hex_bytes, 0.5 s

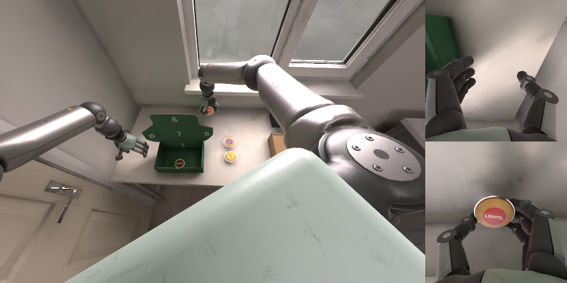R -26 680 673, 0 97 25, -100 -1 3, 56, tips 0 -41 145, 23 30 147, 0 33 147, -23 20 146. L -402 664 352, 1 100 6, -100 1 4, 79, tips 0 49 145, 23 -48 146, 0 -47 147, -23 -47 147. Base. Head -30 58. Camera 758, 0 85 53, 100 0 0

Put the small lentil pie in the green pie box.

B5851D549800800800ACA8008008008008008008008008008008008008007F77FC8008008005E9800800800800800800800800800800800800800800800800800
